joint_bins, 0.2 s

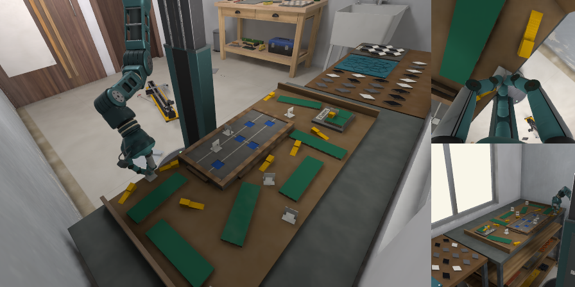R joints -36 30 64 33 -72 121, 456 343 46, 0 -1 -100, 0 -100 1, 1, tips 0 -9 153, 7 4 152, -7 4 152. Torso joints 736. Base. Camera 684 861 563, -57 -51 -64, -62 78 -7

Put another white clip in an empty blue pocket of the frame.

128 128 128 128 128 128 0 128 127 129 129 128 129 128 128 128 128 128 128 128
